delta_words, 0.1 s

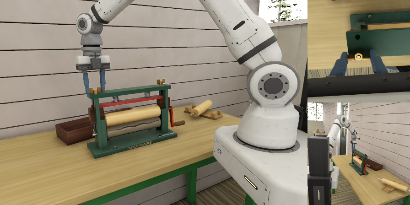R -218 136 768, 0 100 0, 85 0 53, 44. Base. Camera 390, -1 24 97, 100 2 0

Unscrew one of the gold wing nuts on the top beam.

R right 1 away 1 ccw 5 close 10 B500500500
